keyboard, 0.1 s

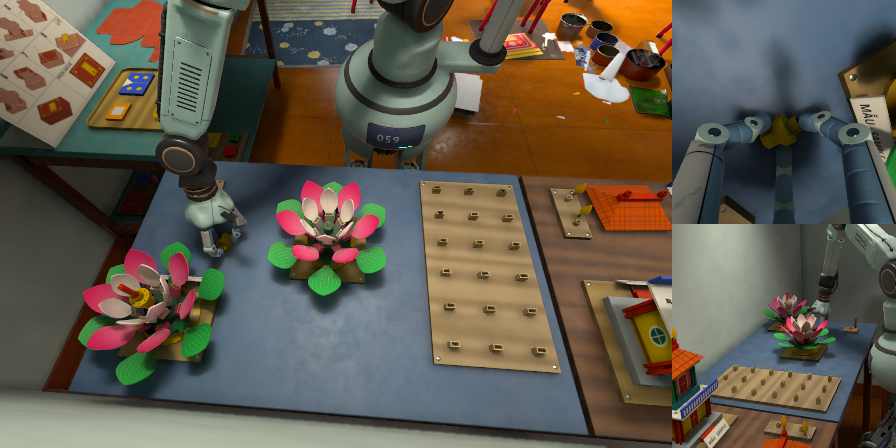R -268 639 331, -2 98 -21, -90 -11 -43, 34, tips 0 -24 147, 22 13 147, -23 13 147. Base. Camera 652, -1 86 51, 100 1 0

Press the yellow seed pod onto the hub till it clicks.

> i1 x10 thumb 0 2 0 index -3 -1 0 middle -1 1 0
